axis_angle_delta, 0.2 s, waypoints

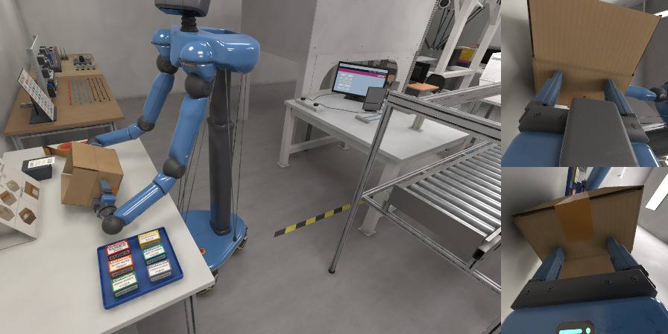R 527 -144 128, 9 100 3, -46 1 89, 82. L 526 150 131, 9 -99 5, -46 1 89, 82. Base. Camera 474 1246 870, -46 -71 -53, -86 51 6

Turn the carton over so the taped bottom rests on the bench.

right position: 0.4 0.2 -0.6; rotation: -0.29 -0.90 0.32 33.3; gripper: 8.2
left position: 0.5 -0.3 -0.8; rotation: 0.32 -0.90 -0.30 33.5; gripper: 8.2
base: 0.0 0.0 0.0
